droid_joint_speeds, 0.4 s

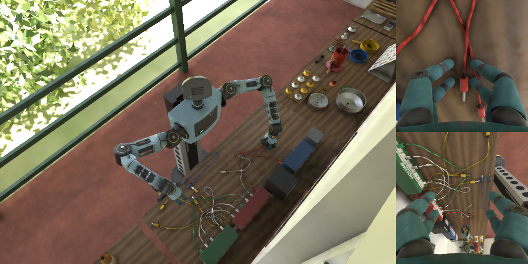R joints 64 117 -52 122 122 -91 -159, 297 -410 1137, 5 26 -96, -98 17 0, 88, tips 19 -52 131, 19 52 131, -19 52 131, -19 -52 131. L joints 60 71 -93 102 79 -60 12, 392 334 817, -3 -9 -100, -93 36 0, 27, tips 19 21 131, 19 -21 131, -19 -21 131, -19 21 131. Torso joints 759. Base. Camera 780 -662 2594, -40 35 -85, 71 70 -5

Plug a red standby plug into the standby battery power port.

[0.00, 0.00, 0.00, 0.00, 0.00, 0.00, 0.00, 0.21, 0.000, 0.000, 0.000, 0.000, 0.000, 0.000, 0.000, 0.000, 0.000, 0.000, 0.000, 0.000, 0.00, 0.00, 0.00, 0.00, 0.00, 0.00, 0.00, 0.91, 0.000, -0.023, -0.001, 0.000, 0.025, 0.000, 0.000, 0.018, 0.000, 0.000, -0.019, 0.000, 0.000, 0.000, 0.000, 0.000]
